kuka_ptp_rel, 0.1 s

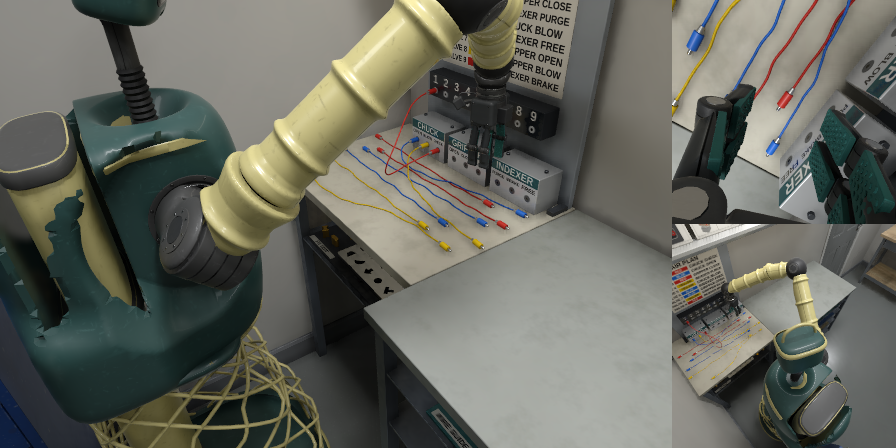R joints 136 18 36 97 -44 -60 115, 770 -90 1014, 1 0 -100, 95 32 1, 58. Torso joints 578. Base. Camera -24 -911 1585, 35 75 -56, 88 -47 -9

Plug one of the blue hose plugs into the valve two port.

PTP_REL {A1 -0.10, A2 0.57, A3 -1.64, A4 0.28, A5 0.10, A6 1.19, A7 2.36}
SET_torso({t1 -1.1})
